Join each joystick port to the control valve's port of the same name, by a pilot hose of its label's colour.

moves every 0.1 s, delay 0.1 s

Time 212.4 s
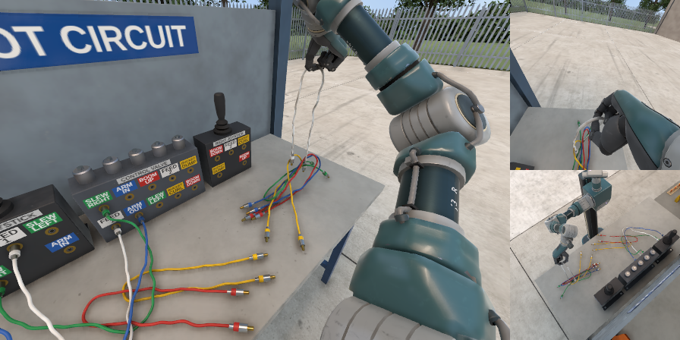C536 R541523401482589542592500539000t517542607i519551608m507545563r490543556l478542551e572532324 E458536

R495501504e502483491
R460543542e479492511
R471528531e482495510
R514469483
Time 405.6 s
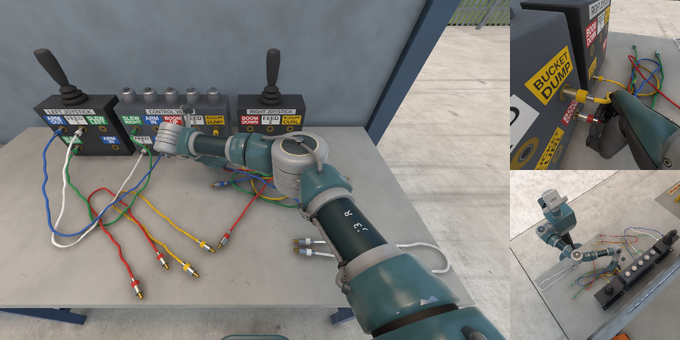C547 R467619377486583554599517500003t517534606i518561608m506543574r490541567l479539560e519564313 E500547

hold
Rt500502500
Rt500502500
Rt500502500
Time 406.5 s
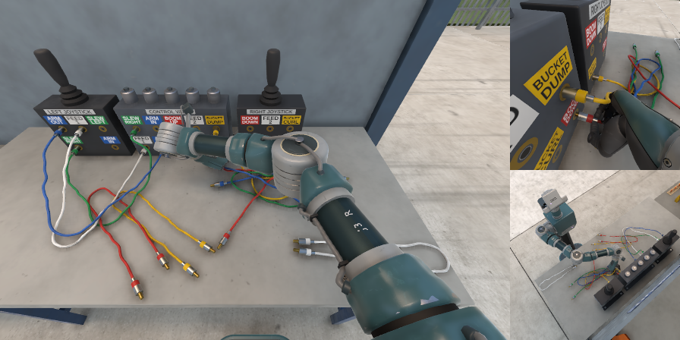C547 R467619377485583554599517500000t517538607i518562608m506544574r490540566l479539560e519564313 E500547

Rt503518487i504480488
Rt503521485i504480487m500500497r500500497l501500497
Ri504481487m500500497r500500497
Rt503520486m500500497l501501498
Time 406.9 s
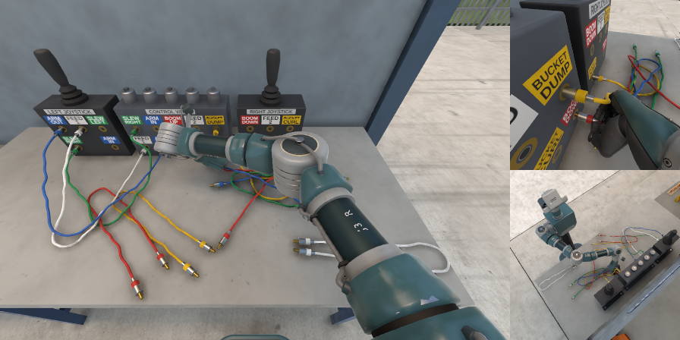C547 R467619377485583554598517500000t517539605i519558607m507544571r490540563l479539557e519564313 E500547

R500499499i504480486m500500497r500500497l501501498
Rt504521486m500500497r500500497l500500498
Rt504521485i505479485m500500497l500500498
R500499500m500500497r500501497l500500498
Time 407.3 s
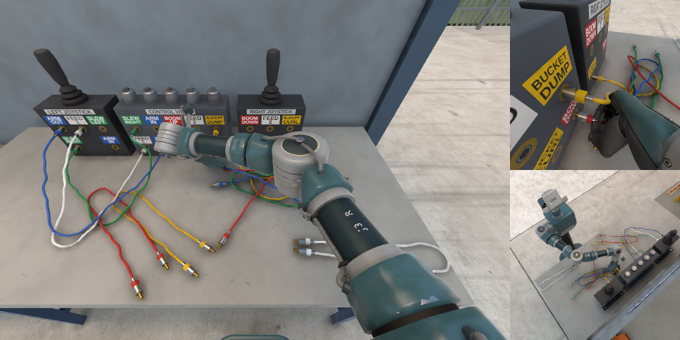C547 R467619377485583554598517500000t517540605i519558607m507544568r490541561l479540555e519564313 E500547

R500498502
R500497505i505478485m500501498r500501497l500501498
R500496510
R500497514
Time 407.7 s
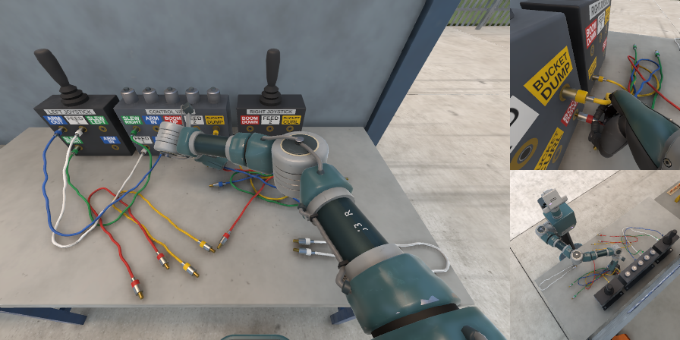C547 R466619378485583554598517500000t517540605i518558607m507544564r490542558l479540553e519564314 E500547

R501497516t504522485m500501499r499501499l500501499
R501498517
R501498518
R501499515
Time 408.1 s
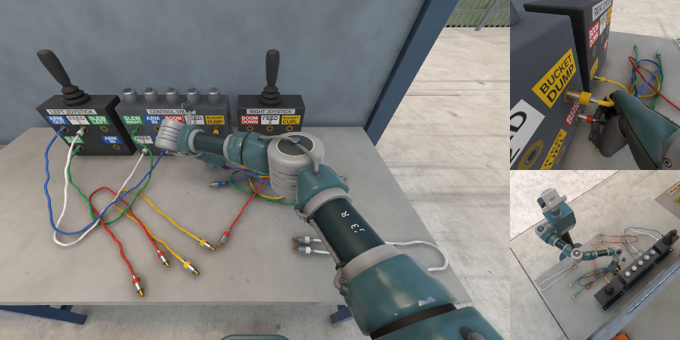C547 R466618381485583554598518500000t517541605i518558607m507545563r490542557l478542551e517564315 E500547

R500500515
R501500515
R502500515
R503500511
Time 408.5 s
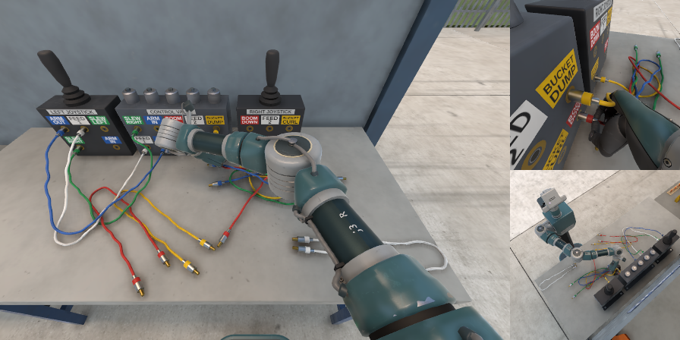C547 R466619381485583554598518500000t517541605i518558607m507545563r490543557l478542551e516564315 E500547

R502499505
R501499503
hold
hold
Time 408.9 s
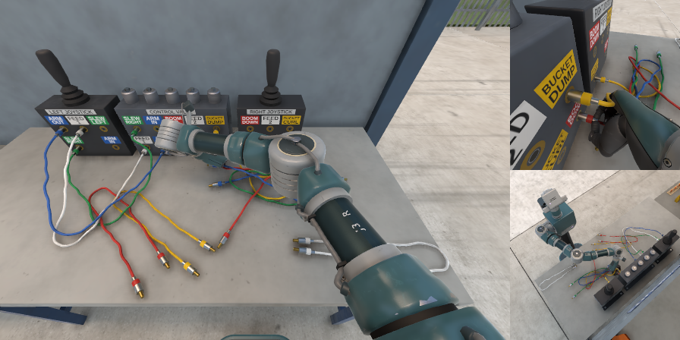C547 R466618380485583554598518500000t517540606i518558608m507545563r490543557l478542551e518564314 E500547

R501499501r500501499
R501500498t503517488i504481488m500499501r500500501l500500501
R501500497t502504496i502493495m500499505l500500503
R500499497t501492500i500505499m500498510r500499505l501498507
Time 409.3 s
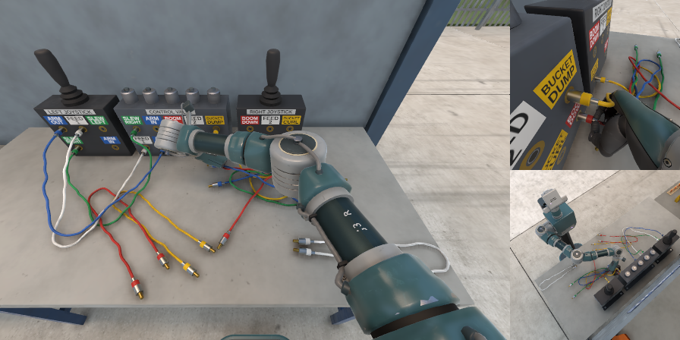C547 R466618379485583554598518500000t517540606i518558608m507545563r490543556l478542551e519563313 E500547

R500493496t500488502i499509500r500498508l501497507
R498486495t500487503i498510501m500500506r500498508l501498505
R498476493t499492501i498508501r500499507
R498466489t500498499i499505500r500500503l500500501
